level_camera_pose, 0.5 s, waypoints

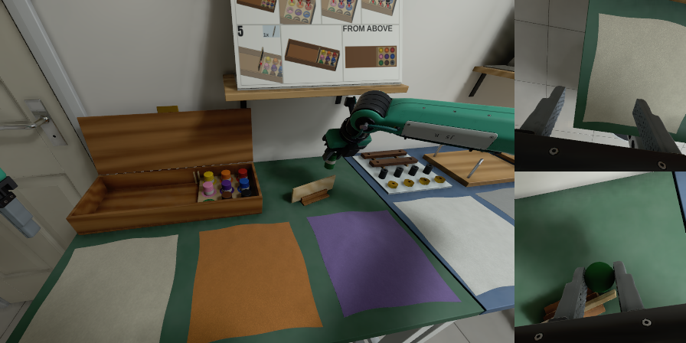R 235 345 555, -8 86 50, 99 0 16, 30. L -425 283 218, 0 100 0, 99 0 15, 76. Base. Head -12 36. Camera 463, 0 59 81, 100 0 0
R559586389492586550599500516030 L394571304500600500599500515076 B500500500 E500500

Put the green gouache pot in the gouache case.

R512584374492586550599500516000 L393571305 E501500
